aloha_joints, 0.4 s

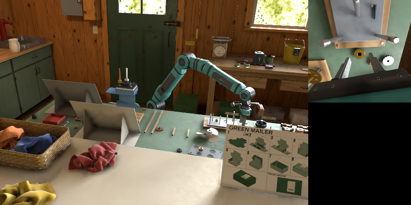R joints -58 28 78 0 73 -43, 521 732 46, 0 0 -100, -98 -18 0, 54. Base. Camera 2324 491 967, -89 -20 -41, -23 97 2
[-1.010, 0.497, 1.370, -0.005, 1.271, -0.742, 0.49, 0.000, 0.000, 0.000]

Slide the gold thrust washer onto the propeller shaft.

[-1.010, 0.500, 1.377, -0.004, 1.260, -0.774, 0.49, 0.000, 0.000, 0.000]
